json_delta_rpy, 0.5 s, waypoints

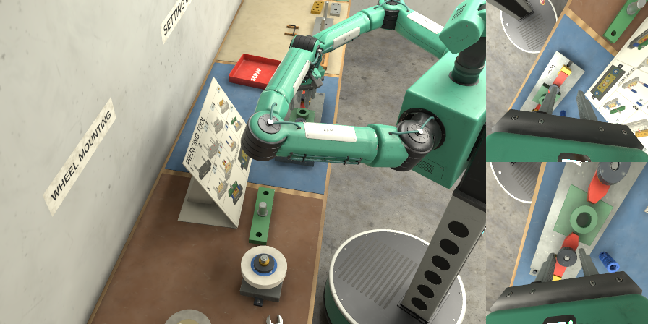R 560 11 986, 0 0 -100, 44 90 0, 47. L 459 205 1114, 0 -1 -100, 58 81 0, 40. Base. Camera -212 1231 2056, 47 -53 -71, -75 -67 0

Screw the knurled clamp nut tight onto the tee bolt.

{"right": {"position": {"x": -1.2, "y": -0.4, "z": 14.6}, "rotation": {"roll": -0.1, "pitch": 0.1, "yaw": 0.4}, "grip": 0.47}, "left": {"position": {"x": 0.0, "y": 0.1, "z": 0.0}, "rotation": {"roll": -0.1, "pitch": -0.1, "yaw": 0.0}}}
